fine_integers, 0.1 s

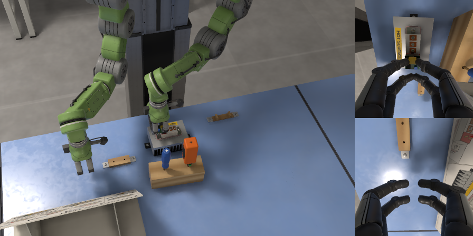R 368 -375 81, 0 0 -100, 100 0 0, 16, tips 18 -16 131, 18 16 131, -18 16 130, -18 -16 131. L 305 -98 116, 0 0 -100, 100 0 0, 11, tips 19 10 147, 18 -17 146, -18 -5 145, -18 6 145. Base. Camera 1110 -315 1319, -56 20 -81, 28 96 5
36819,-37550,8146,-22173,-22240,-50,1566,1843,-1604,13098,1842,1562,13063,-1842,1580,13008,-1842,-1567,13067,30465,-9781,11586,-22177,-22234,54,1088,1886,968,14660,1842,-1720,14579,-1842,-529,14543,-1842,571,14536,0,0,0

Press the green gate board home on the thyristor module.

36823,-37553,8150,-22180,-22247,-59,1586,1843,-1647,13098,1842,1572,13056,-1842,1590,13001,-1842,-1541,13048,30408,-9755,11574,-22169,-22247,57,1024,1887,1060,14666,1842,-1739,14593,-1842,-534,14546,-1842,577,14539,10,-5,0
